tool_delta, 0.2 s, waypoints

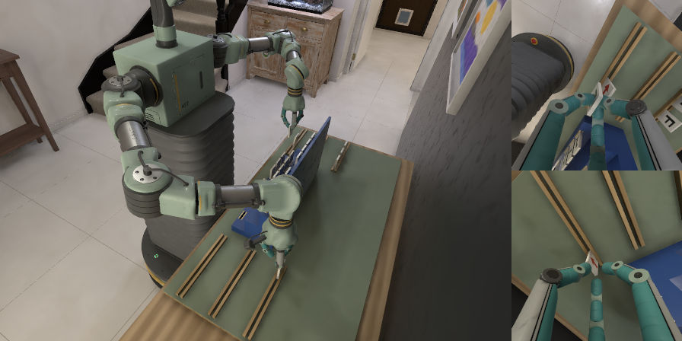R 91 697 431, 4 100 -3, -3 3 100, 19, tips 0 -18 146, 16 9 147, -15 8 146. L 188 694 1064, 5 100 -2, 86 -3 52, 2, tips 0 9 145, 11 -5 146, -6 -1 145. Base. Camera 804, 3 67 74, 100 -4 0

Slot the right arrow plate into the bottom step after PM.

R483493514501499501501t500500500i500500500m500500500 L470432499501500500498t500491495i483509490m515506490 B500500500
